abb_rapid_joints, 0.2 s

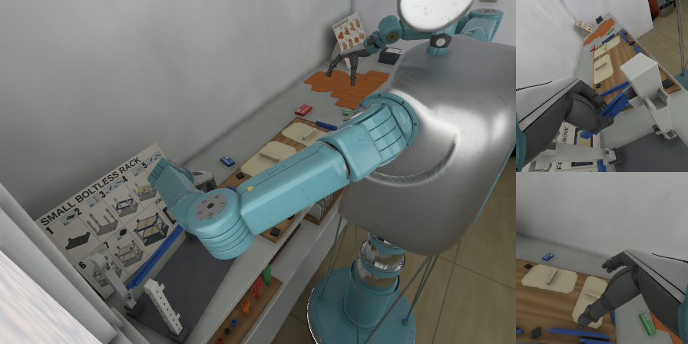R joints 57 91 -54 133 69 -50 67, 412 -301 354, 8 39 -92, 99 -15 2, 96, tips 15 -12 123, 21 106 124, 4 106 125. L joints 52 68 -63 84 113 -59 -64, 440 361 187, -6 -5 -100, -42 91 -2, 10, tips 17 -34 124, 21 -60 126, 4 -58 126. Torso joints 406. Base. Camera -129 685 835, 55 -52 -65, -72 -69 -6
T_ROB_R: MoveAbsJ [56.7,90.9,-53.8,133.2,68.6,-50.0,67.1], vmax, fine, tool0;
T_ROB_R: g_MoveTo 96.0;
T_ROB_R: Set_thumb [15.1,-12.0,123.1];
T_ROB_R: Set_index [21.2,105.6,124.3];
T_ROB_R: Set_middle [4.1,106.3,125.3];
T_ROB_L: MoveAbsJ [52.4,68.2,-62.9,84.5,113.4,-59.2,-63.6], vmax, fine, tool0;
T_ROB_L: g_MoveTo 9.9;
T_ROB_L: Set_thumb [16.8,-33.9,124.2];
T_ROB_L: Set_index [20.9,-60.0,125.9];
T_ROB_L: Set_middle [4.2,-57.7,126.3];
Set_torso [406.1];
Set_base [0.0,0.0,0.0];

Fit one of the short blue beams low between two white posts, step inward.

T_ROB_R: MoveAbsJ [56.9,90.9,-53.6,133.3,68.8,-50.2,67.0], vmax, fine, tool0;
T_ROB_R: Set_thumb [15.0,-12.0,123.1];
T_ROB_L: MoveAbsJ [51.7,66.7,-64.9,80.3,115.2,-59.6,-75.1], vmax, fine, tool0;
T_ROB_L: g_MoveTo 0.1;
T_ROB_L: Set_thumb [17.0,-45.8,120.5];
T_ROB_L: Set_index [20.4,-55.3,124.4];
T_ROB_L: Set_middle [4.5,-50.7,123.1];
Set_torso [404.8];
Set_base [0.0,0.2,0.0];
